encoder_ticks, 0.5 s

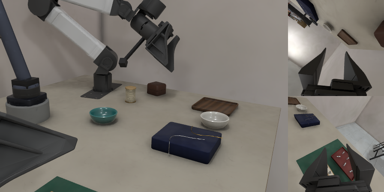R joints -44 -38 165 18 28 97, 295 -289 122, 81 45 -39, 59 -64 49, 60. L joints -20 -50 155 22 51 7, 291 266 112, 80 -38 -47, 14 87 -47, 57. Camera 462 -525 267, -28 91 -30, 95 30 3
1549,1620,3922,2249,2369,3149,60,1820,1477,3813,2297,2629,2123,57

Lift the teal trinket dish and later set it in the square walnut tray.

1782,1657,3858,2203,2541,3058,51,2082,1541,3698,2521,2802,2325,44
